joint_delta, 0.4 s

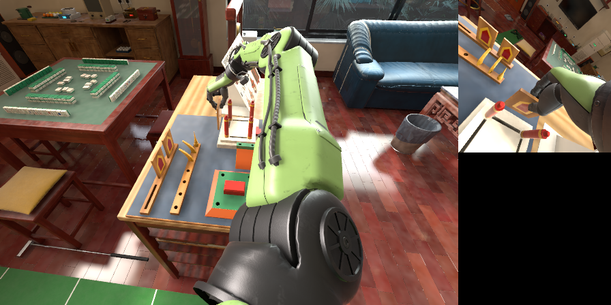R joints -51 111 46 53 90, 445 -659 160, 4 -10 -99, 93 37 0, 4, tips 15 36 125, 23 54 125, 6 55 125, -10 40 61. Torso joints 683. Base. Head -62 46. Camera 72 -72 602, 34 -61 -72, -88 -48 -1

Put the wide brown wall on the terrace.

R494487483519492496t500505499i500498499m500498499r500500500 B500500500
